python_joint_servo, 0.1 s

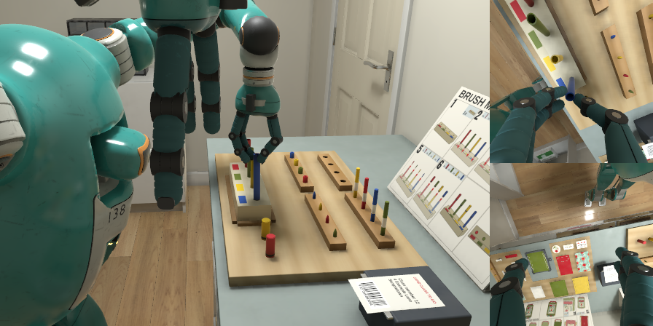R joints 130 104 -72 114 125 -115 -43, 321 -354 373, 0 0 -100, 0 100 0, 126, tips 0 -75 146, 12 74 147, -12 74 147. L joints 112 75 -82 129 -76 82 55, 371 176 163, 0 0 -100, 93 -38 0, 10, tips 0 11 145, 12 -14 147, -12 -18 147. Torso joints 447. Base. Camera 378 -688 493, -3 93 -37, 100 4 1
right.servo_j([2.269, 1.813, -1.260, 1.982, 2.185, -2.013, -0.756])
right.gripper.move(0.126)
right.move_thumb(0.000, -0.075, 0.146)
right.move_index(0.012, 0.074, 0.147)
right.move_middle(-0.012, 0.074, 0.147)
left.servo_j([1.953, 1.309, -1.436, 2.247, -1.323, 1.425, 0.952])
left.gripper.move(0.010)
left.move_thumb(0.000, 0.011, 0.145)
left.move_index(0.012, -0.014, 0.147)
left.move_middle(-0.012, -0.018, 0.147)
torso.move(0.447)
base.move(0.000, 0.000, 0.000)

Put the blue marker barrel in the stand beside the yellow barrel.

left.servo_j([1.933, 1.297, -1.445, 2.247, -1.351, 1.409, 0.960])
left.gripper.move(0.006)
left.move_thumb(0.000, 0.009, 0.145)
left.move_index(0.012, -0.012, 0.146)
